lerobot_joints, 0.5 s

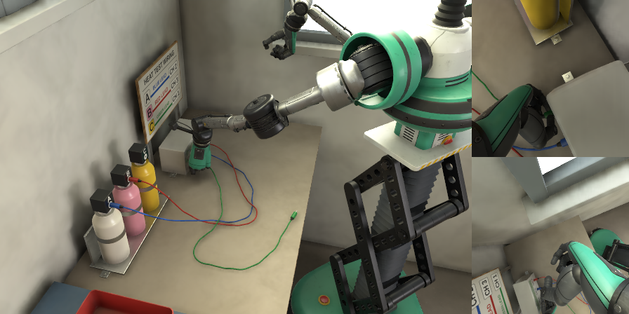R joints 53 -18 -33 71 10 -101 144, 562 138 382, 41 69 -59, 7 -67 -74, 14, tips 17 26 106, 17 68 108, 7 43 74, -10 40 66, -21 39 60. L joints 43 42 -59 42 66 -55 142, 530 457 27, 59 -30 -75, 56 -51 65, 1, tips 17 -35 105, 18 -56 108, 6 -45 63, -10 -43 56, -22 -42 51. Torso joints 395. Base. Camera -610 951 989, 69 -40 -60, -50 -86 0
{"right_j1.pos": 53.4, "right_j2.pos": -17.7, "right_j3.pos": -32.5, "right_j4.pos": 71.5, "right_j5.pos": 10.0, "right_j6.pos": -100.9, "right_j7.pos": 144.5, "right_grip.pos": 15, "right_thumb_x.pos": 17.0, "right_thumb_y.pos": 26.4, "right_thumb_z.pos": 106.3, "right_index_x.pos": 17.3, "right_index_y.pos": 67.8, "right_index_z.pos": 107.8, "right_middle_x.pos": 6.5, "right_middle_y.pos": 43.1, "right_middle_z.pos": 73.7, "right_ring_x.pos": -9.8, "right_ring_y.pos": 40.5, "right_ring_z.pos": 65.9, "right_little_x.pos": -21.0, "right_little_y.pos": 38.8, "right_little_z.pos": 59.7, "left_j1.pos": 43.2, "left_j2.pos": 42.4, "left_j3.pos": -59.3, "left_j4.pos": 42.3, "left_j5.pos": 65.9, "left_j6.pos": -54.7, "left_j7.pos": 141.5, "left_grip.pos": 1, "left_thumb_x.pos": 16.6, "left_thumb_y.pos": -34.8, "left_thumb_z.pos": 105.5, "left_index_x.pos": 18.5, "left_index_y.pos": -56.4, "left_index_z.pos": 107.6, "left_middle_x.pos": 6.4, "left_middle_y.pos": -45.2, "left_middle_z.pos": 62.8, "left_ring_x.pos": -10.1, "left_ring_y.pos": -43.2, "left_ring_z.pos": 55.6, "left_little_x.pos": -21.9, "left_little_y.pos": -41.7, "left_little_z.pos": 50.7, "t1.pos": 394.5, "forward.pos": 0.0, "left.pos": 0.0, "turn_left.pos": 0.0}

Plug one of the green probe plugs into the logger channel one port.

{"right_j1.pos": 53.8, "right_j2.pos": -18.0, "right_j3.pos": -32.5, "right_j4.pos": 70.5, "right_j5.pos": 10.0, "right_j6.pos": -100.5, "right_j7.pos": 144.4, "right_grip.pos": 15, "right_thumb_x.pos": 16.6, "right_thumb_y.pos": 25.9, "right_thumb_z.pos": 106.0, "right_index_x.pos": 17.3, "right_index_y.pos": 67.1, "right_index_z.pos": 107.5, "right_middle_x.pos": 6.5, "right_middle_y.pos": 43.2, "right_middle_z.pos": 73.6, "right_ring_x.pos": -9.9, "right_ring_y.pos": 40.6, "right_ring_z.pos": 65.2, "right_little_x.pos": -20.7, "right_little_y.pos": 38.7, "right_little_z.pos": 59.8, "left_j1.pos": 46.9, "left_j2.pos": 37.3, "left_j3.pos": -58.4, "left_j4.pos": 31.2, "left_j5.pos": 67.2, "left_j6.pos": -54.3, "left_j7.pos": 134.7, "left_grip.pos": 0, "left_thumb_x.pos": 19.3, "left_thumb_y.pos": -52.1, "left_thumb_z.pos": 95.3, "left_index_x.pos": 22.5, "left_index_y.pos": -38.9, "left_index_z.pos": 96.6, "left_middle_x.pos": 6.4, "left_middle_y.pos": -44.5, "left_middle_z.pos": 62.8, "left_ring_x.pos": -10.0, "left_ring_y.pos": -43.1, "left_ring_z.pos": 55.3, "left_little_x.pos": -21.6, "left_little_y.pos": -41.7, "left_little_z.pos": 50.7, "t1.pos": 394.6, "forward.pos": 0.2, "left.pos": -0.1, "turn_left.pos": 0.0}
